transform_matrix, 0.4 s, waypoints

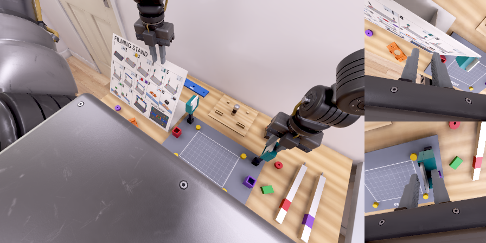R 428 -88 176, 0 0 -100, -1 -100 0, 22. L 437 389 278, 1 0 -100, 29 -96 0, 22. Base. Camera 105 40 633, 41 30 -86, 59 -81 0
right matrix: 1.000 -0.013 -0.001 0.428 -0.013 -1.000 0.005 -0.088 -0.001 -0.005 -1.000 0.176; gripper: 0.022
left matrix: 0.958 0.285 0.007 0.437 0.285 -0.958 0.004 0.389 0.007 -0.002 -1.000 0.278; gripper: 0.022
base: 0.000 0.000 0.000

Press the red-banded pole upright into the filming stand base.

right matrix: 1.000 -0.013 -0.010 0.427 -0.013 -1.000 0.003 -0.091 -0.010 -0.003 -1.000 0.197
left matrix: 0.958 0.285 0.006 0.437 0.285 -0.958 0.004 0.389 0.007 -0.002 -1.000 0.278
